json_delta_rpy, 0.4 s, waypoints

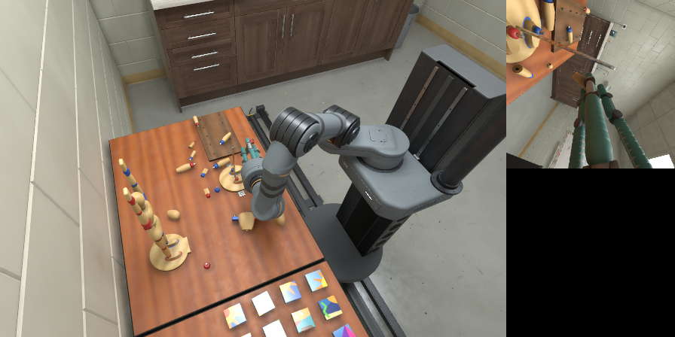R 433 -219 167, -17 -95 -26, 85 -28 44, 28. Base. Camera 668 411 920, -23 -56 -79, -93 37 0

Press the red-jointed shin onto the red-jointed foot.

{"arm": {"position": {"x": 27.5, "y": 31.7, "z": -24.3}, "rotation": {"roll": -4.8, "pitch": 15.7, "yaw": 25.5}, "grip": 0.00}}
